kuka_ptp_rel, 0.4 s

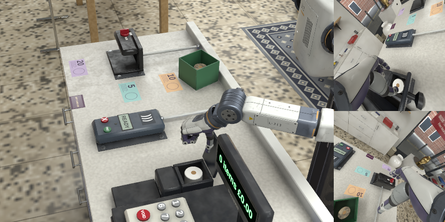R joints 93 53 -59 103 -109 97 -136, 566 -264 383, 0 0 -100, 100 0 0, 96, tips 15 -12 123, 21 106 124, 4 106 125, -13 107 122, -28 104 102. L joints 70 76 -71 99 93 -55 -13, 551 376 165, 0 1 -100, -84 55 0, 39, tips 16 -9 125, 15 -84 126, 6 -44 71, -10 -40 61, -22 -40 55. Torso joints 783. Base. Camera 708 1372 1086, -5 -78 -62, -100 7 0

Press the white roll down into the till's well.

R: PTP_REL {A1 0.01, A2 -0.05, A3 -0.02, A4 -0.04, A5 -0.02, A6 0.01, A7 0.00}
L: PTP_REL {A1 5.70, A2 -1.72, A3 4.02, A4 6.03, A5 -1.29, A6 -8.84, A7 9.29}
L: GRIP(38.9)
L: SET_thumb({thumb_x -1.2, thumb_y -0.6, thumb_z 0.0})
L: SET_middle({middle_x 0.0, middle_y -0.1, middle_z 1.1})
L: SET_ring({ring_x 0.1, ring_y -0.9, ring_z 2.5})
L: SET_little({little_x -0.1, little_y 0.4, little_z 1.3})
